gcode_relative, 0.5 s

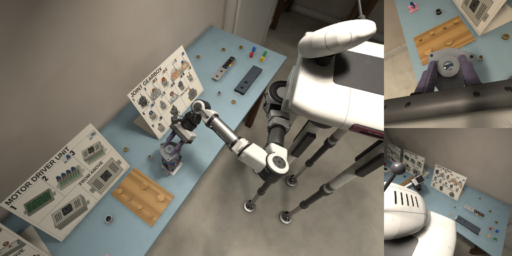R 635 361 1034, 39 67 -63, 86 -50 0, 41. Base. Camera 371 776 1968, 19 -49 -85, -94 -35 -1

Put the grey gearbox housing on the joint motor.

G91 G1 X0.8 Y1.0 Z-13.4 A-0.1 B0.1 C0.5 S31.6
